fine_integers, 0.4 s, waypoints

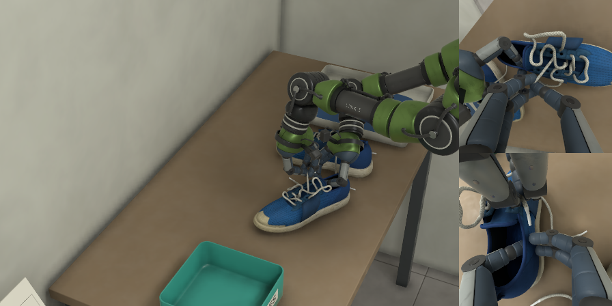R 498 35 47, 36 55 -75, 82 -57 -4, 1, tips 0 -15 127, 12 0 125, -12 6 129. L 519 71 107, -15 -28 -95, 52 79 -32, 0, tips 0 0 143, 12 -6 145, -12 1 146. Base. Camera 23 1438 1213, 37 -72 -59, -89 -45 -1
49791,3495,4694,-23614,-12073,-8578,143,0,-1525,12744,1152,28,12519,-1151,627,12858,51941,7134,10658,-8643,-29077,4923,0,0,-15,14293,1151,-569,14524,-1152,69,14562,0,0,0

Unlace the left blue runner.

49585,3621,3761,-23522,-12390,-9155,0,0,-16,11814,1152,-457,12369,-1152,-430,12260,51229,6515,11098,-10787,-27495,6069,52,0,-2134,12856,1152,1088,13635,-1151,1958,13427,3,6,4
